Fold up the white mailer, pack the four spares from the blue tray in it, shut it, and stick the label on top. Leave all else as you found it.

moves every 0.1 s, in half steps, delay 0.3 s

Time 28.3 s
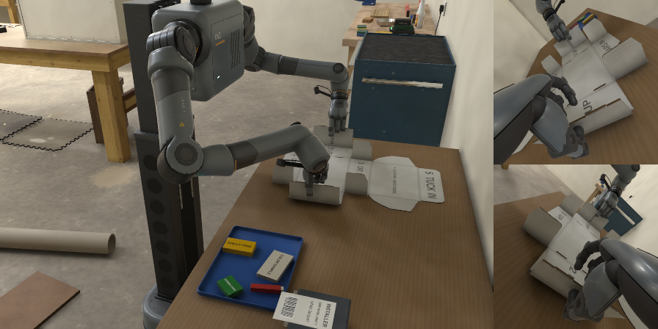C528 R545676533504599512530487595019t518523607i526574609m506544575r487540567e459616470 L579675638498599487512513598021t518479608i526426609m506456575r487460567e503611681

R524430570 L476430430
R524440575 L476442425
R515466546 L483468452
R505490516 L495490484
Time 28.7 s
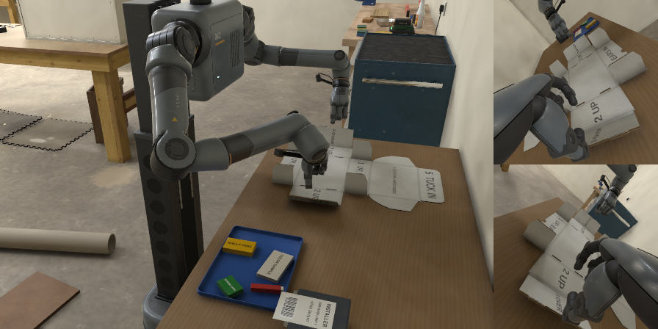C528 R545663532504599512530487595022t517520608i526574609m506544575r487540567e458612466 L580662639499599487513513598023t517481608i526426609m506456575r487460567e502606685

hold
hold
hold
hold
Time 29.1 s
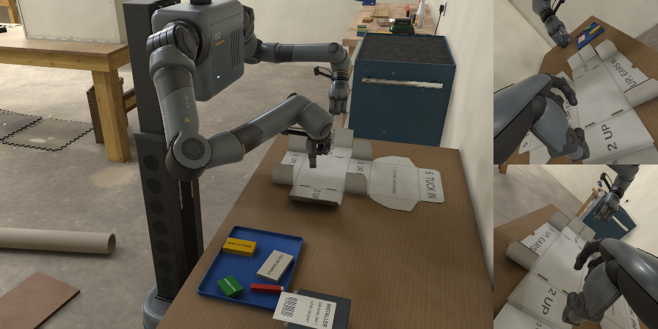C528 R548655542504599512530487595023t517519608i526574609m506544575r487540567e466614468 L576654628499599488513512598023t517481608i526426609m506456575r487460567e501606686

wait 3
Lt500500501i500499502m500500501
Lt500505508i500492510m500499512r500501505
Lt500516514i501480515m500485534r500499524
Lt500526512i502475511m500463544r499472548
Lt500524506i502482504m500443534r496445547
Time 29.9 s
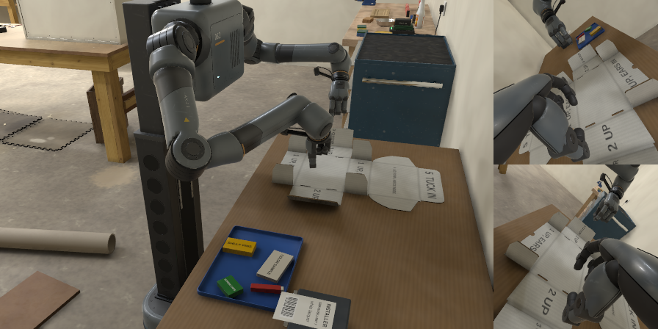C528 R548655542504599512530487595023t517519608i526574609m506544575r487540567e466614468 L576654628499599487513513598024t517481608i526425611m506456576r487460567e501606686

Li501492500m500459514r495438525
Li501495499m500477501r497466505
Lt500503499m500489499r499484498
Lr499493499
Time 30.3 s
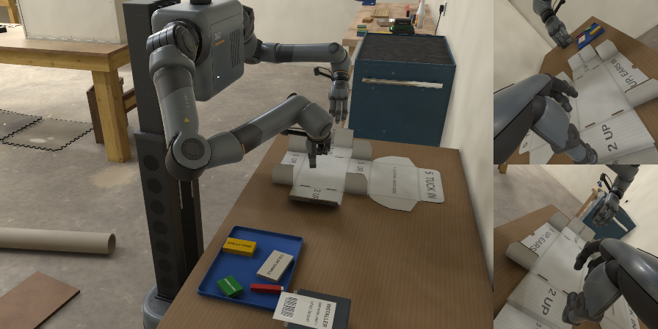C528 R548655542504599512530487595023t517519608i526574609m506544575r487540567e466614468 L576654628499599487513513598093t517510623i529397624m506404625r484411623e501606686

Lm500496500
Rt500498502i500502504m500500502
Rt500492509i501511512m500503517r500499509
Rt500481514i502523515m500517537r500508534
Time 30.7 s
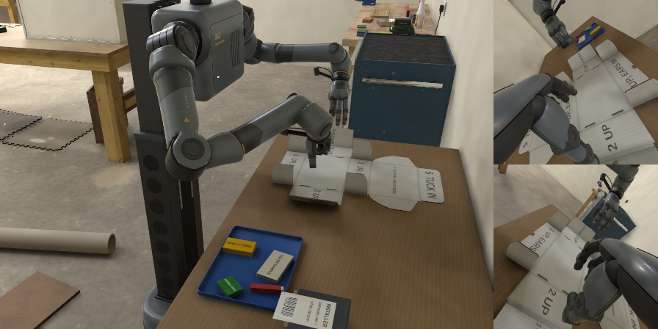C528 R548655542504599512530487595023t517519608i526574609m506544575r487540567e466614468 L576654628499599487513513598096t517513622i529394623m506394625r482395621e501606686

Rt500474511i502524510m500548544r498534551
Rt500477504i502518502m500558529r496559541
Rr496552518
Ri500503499m500520500
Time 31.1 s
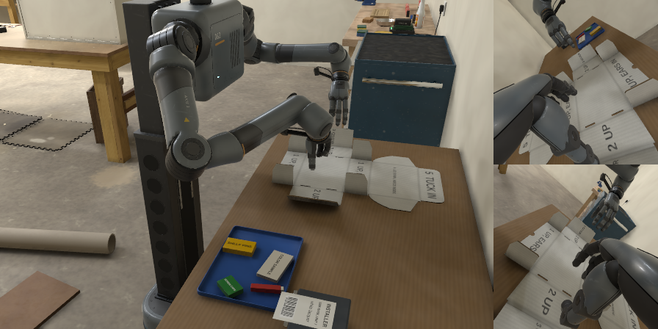C528 R548655542504599512530487595051t517505621i528593624m506553605r487542592e466614468 L576654628499599487513513598096t517513622i529394623m506393625r482394621e501606686

Rr499515498
hold
Rm500501500
R495502506498500497500t500510502i500497501m500496500r500497499 L504502495502500503500t500489502i499508501m500504500r500503500
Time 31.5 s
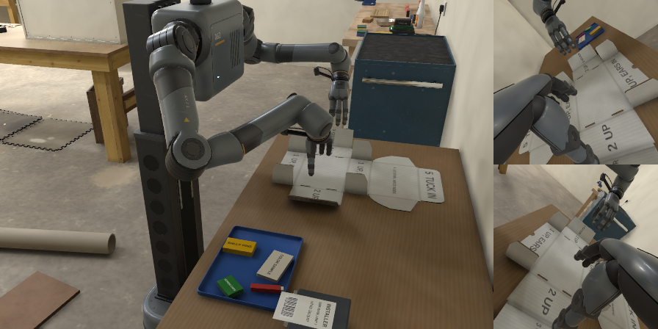C528 R548655542504599512530487595096t517488622i529606624m506606625r482602622e466614468 L576654628499599487513513598096t517513622i529394623m506393625r482394621e501606686

R475506527487498490500t500511502i500496501m500495500 L519504478507504512500t500488502i499509501m500505500r500504500
R460510546479498483500t500509501i500496501m500495500r500496500 L534506466510506520500i499507500m500505500r500504500
R457510553477498480500t500505500i499494500m500495500r500495500 L542506463513508520500t500494500i499506500m500505500r500504500
R455510553475498481500t500504500i499495500m500495500r500495500 L541506461513508520500t500495500i499506500m500505500r500504500
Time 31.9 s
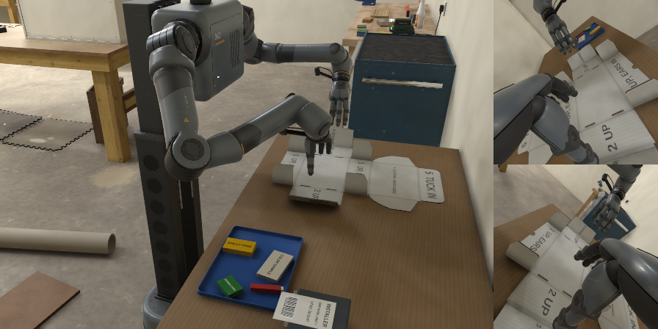C528 R546656545507599508529490595092t517495623i529603624m506603625r482603621e464614469 L578655626494599489513511598089t517505623i528401625m506397624r482397621e505606684

R455508553475498481500t500505500i500495500m500495500r500495500 L540506460513508520500t500495500i499506500m500505500r500504500
R455510553477500480500t500506500i500495500m500495500r500495500 L538506461513508520500t500494500i499506500m500505500r500504500
R455510553477500480500t500507500i500495500m500495500r500495500 L538506461513506520500t500494500i499506500m500505500r500504500
R458510550477498480500t500506500i500495500m500495500r500495500e485534547 L539508462513506520500t500494500i499506500m500505500r500504500
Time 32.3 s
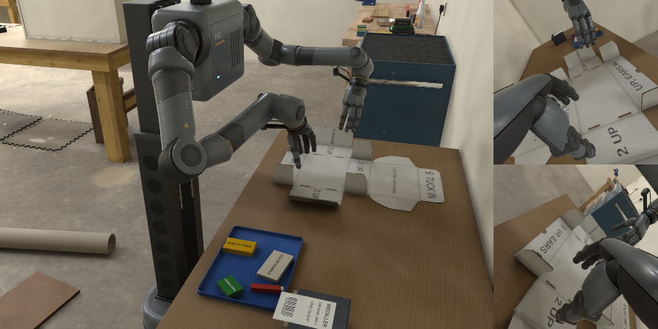C528 R537658555522597490527504596079t517501624i528596625m506597625r483597621e461620474 L587656618477597500518504598075t517498624i528409624m506403624r483402621e525606676

R464510542476498478500t500505500i500495500m500495500r500495500 L539508462513508520500t500495500i499506500m500505500r500504500
R470516533476498478500t500504500i500495500m500495500r500495500 L536508465513508520500t500496500i499505500m500505500r500504500
R473528524482496473500t500504500i500495500m500495500r500495500 L530508470513508520500t500496500i499505500m500505500r500504500
R477538515488494469500i500495500m500495500r500495500 L525512476512506519500i500505500m500505500r500504500
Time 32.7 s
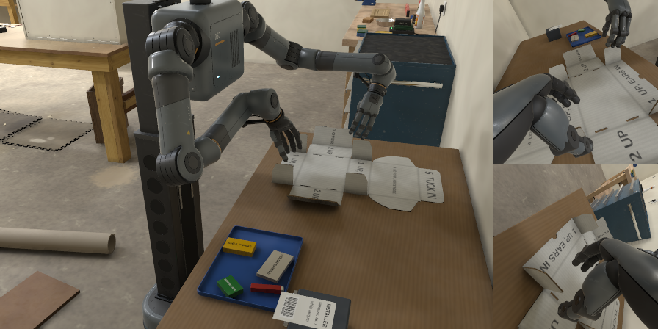C528 R528660565535591476528515595066t517508624i528590625m506591625r483592621e458626481 L594658611463593509523499597063t517491624i527416624m506408624r483406621e538606665

R482544503490492467500t500503500i500495500m500495500r500495500 L520524480507504510500t500497500i500505500m500505500r500504500
R491546495489492466500t500503500i500495500m500495500r500495500 L518538484t500497500i500505500m500505500r500504500
R494544492490494467500t500503500i500495500m500495500r500495500 L511546491t500497500i500505500m500505500r500505500
R494540492490492467500t500503500i500495500m500495500r500495500 L504544499t500497500i500504500m500505500r500505500
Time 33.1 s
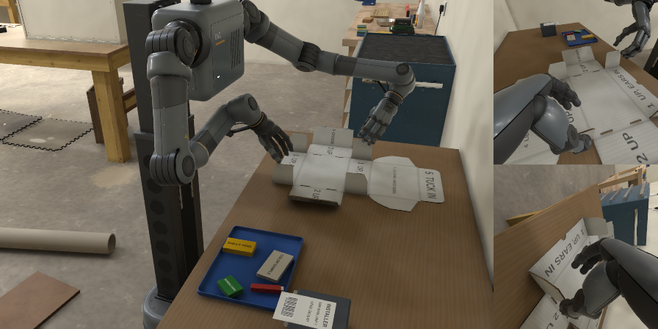C528 R523667569556575466528521594054t517513624i527583625m506584625r484585621e450629485 L600661605450584519529495596051t517487624i526423624m506416624r484412621e553602643

R495534494490492470500t500503500i500495500m500495500r500495500 L502534503t500497500i500504500m500505500r500505500
R495530494491494472500t500503500i500495500m500495500r500495500 L502524503t500497500i500504500m500505500r500505500
R495530494491494472500t500503500i500495500m500495500r500495500 L500522500t500497500i500504500m500505500r500505500
R496526495493494475500t500504500i500495500m500495500r500495500 L500518500t500496500i500504500m500505500r500505500
